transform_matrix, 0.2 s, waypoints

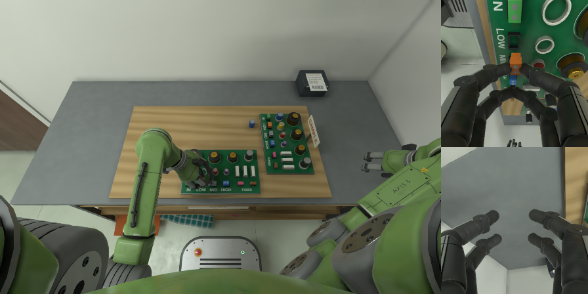R 367 -515 134, 32 -12 -94, 34 94 0, 37, tips 18 -27 146, 18 26 146, -18 26 147, -18 -26 147. L 349 50 84, 1 -45 -90, 100 1 1, 7, tips 18 12 146, 18 -10 146, -18 -6 145, -18 3 145. Base. Head 0 60. Camera 98 -1 737, 50 0 -87, 0 -100 0
right matrix: -0.885 0.335 0.324 0.367 0.315 0.942 -0.115 -0.515 -0.344 0.000 -0.939 0.134; gripper: 0.037; thumb: 0.018 -0.027 0.146; index: 0.018 0.026 0.146; middle: -0.018 0.026 0.147; ring: -0.018 -0.026 0.147
left matrix: -0.003 1.000 0.011 0.349 0.895 0.008 -0.445 0.050 -0.445 0.009 -0.895 0.084; gripper: 0.007; thumb: 0.018 0.012 0.146; index: 0.018 -0.010 0.146; middle: -0.018 -0.006 0.145; ring: -0.018 0.003 0.145
base: 0.000 0.000 0.000
head: 0.001 1.049

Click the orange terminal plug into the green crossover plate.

right matrix: -0.888 0.332 0.319 0.368 0.311 0.943 -0.116 -0.515 -0.340 -0.003 -0.941 0.135
left matrix: -0.001 1.000 0.008 0.349 0.898 0.004 -0.439 0.058 -0.439 0.007 -0.898 0.069; gripper: 0.000; thumb: 0.018 -0.018 0.127; index: 0.018 0.031 0.115; middle: -0.018 0.034 0.114; ring: -0.018 -0.036 0.112
head: 0.005 1.050
